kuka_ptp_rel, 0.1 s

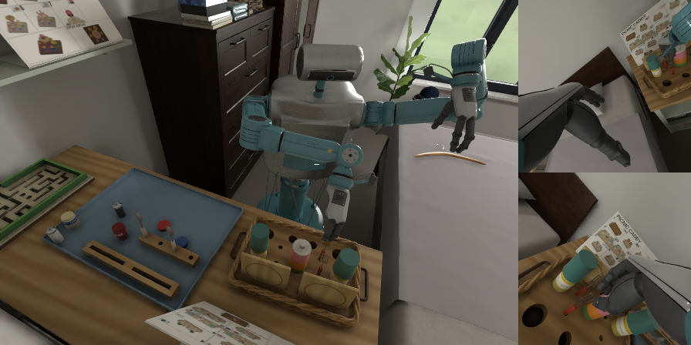R joints 119 3 -95 78 60 -92 91, 635 -3 178, 11 -8 -99, 94 -30 13, 15, tips 15 32 124, 21 62 126, 4 62 125. L joints 145 65 -72 109 98 -109 46, 431 321 393, 0 0 -100, -100 0 0, 96, tips 15 12 123, 21 -106 124, 4 -106 125. Torso joints 171. Base. Camera 1072 -215 778, -75 0 -66, -3 100 4

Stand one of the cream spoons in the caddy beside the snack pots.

R: PTP_REL {A1 0.91, A2 3.30, A3 0.90, A4 2.58, A5 0.48, A6 -0.63, A7 -1.20}
R: GRIP(22.2)
